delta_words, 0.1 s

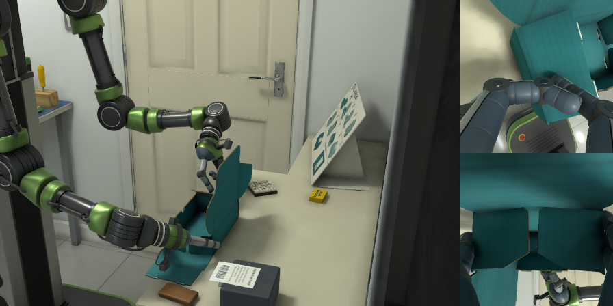R -99 754 1181, 33 58 74, -93 8 35, 126, tips 0 -78 143, 12 73 146, -12 72 145. L -33 693 1380, 20 82 -53, -66 -28 -69, 12, tips 0 24 143, 12 22 97, -12 -31 147. Base. Camera 1563, 0 39 92, 100 -1 0

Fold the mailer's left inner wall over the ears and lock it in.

R left 1 down 4 away 1 ccw 1 close 8t500530508i500455505m500484505 L left 3 down 15 near 19 tipaway 10 cw 5 tipright 4 open 8t500510503i500500499m500500500 B500500500
